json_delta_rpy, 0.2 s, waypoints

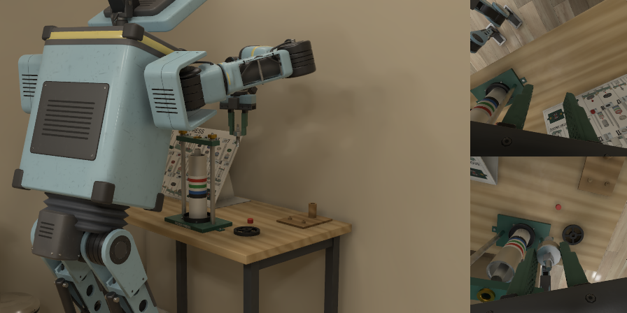R 446 -148 308, 0 0 -100, 18 -98 0, 31. L 389 204 308, 0 0 -100, 82 57 0, 42. Base. Camera -1302 -1256 570, 83 53 -16, 54 -84 0

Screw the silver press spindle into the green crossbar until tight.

{"right": {"position": {"x": -31.8, "y": 33.0, "z": 24.0}, "rotation": {"roll": 0.0, "pitch": 0.0, "yaw": 21.0}, "grip": 0.00}, "left": {"position": {"x": 0.3, "y": -0.1, "z": 0.0}}}
